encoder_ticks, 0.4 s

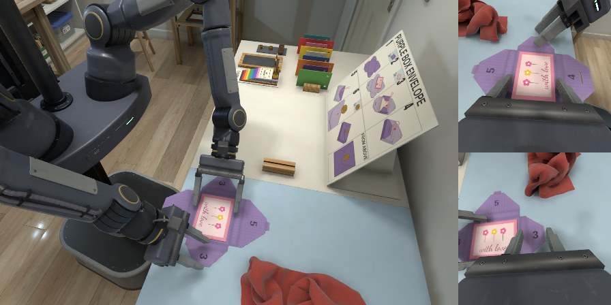R joints 22 49 16 111 18 -17 126, 554 -187 26, 60 23 -76, 25 -96 -9, 48. L joints -2 64 6 93 70 24 41, 527 -57 17, 19 -74 -65, -97 -25 0, 94. Torso joints 525. Base. Camera 715 -389 650, -28 60 -75, 90 43 1
2299,2602,2227,3314,2255,1854,3481,48,2023,2778,2114,3107,2844,2317,2512,94,525,0,0,2048

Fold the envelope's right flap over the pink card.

2303,2623,2232,3310,2250,1838,3479,48,2031,2793,2118,3100,2846,2314,2500,94,525,0,0,2048
